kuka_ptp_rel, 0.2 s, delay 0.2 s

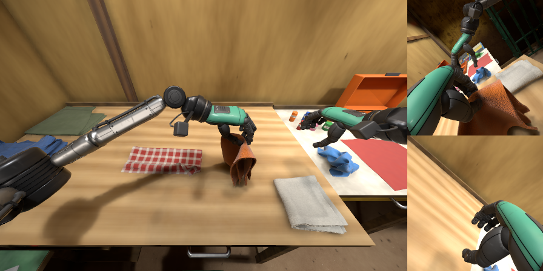R joints 133 102 -117 131 64 -49 30, 484 -336 982, 29 4 -95, 95 13 30, 50, tips 15 14 124, 21 79 125, 4 80 125, -13 80 122, -28 82 109. L joints 76 30 -63 102 104 -51 -34, 447 -111 987, -2 -45 -89, 2 89 -45, 5, tips 16 -41 122, 18 -62 126, 3 -61 125, -13 -55 123, -28 -56 109. Torso joints 206. Base. Head 0 32. Camera 164 0 1262, 75 0 -66, 0 -100 0

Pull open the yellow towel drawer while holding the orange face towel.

R: GRIP(49.8)
L: PTP_REL {A1 1.30, A2 -0.24, A3 0.24, A4 0.24, A5 -0.46, A6 -0.51, A7 2.01}
L: GRIP(0.0)
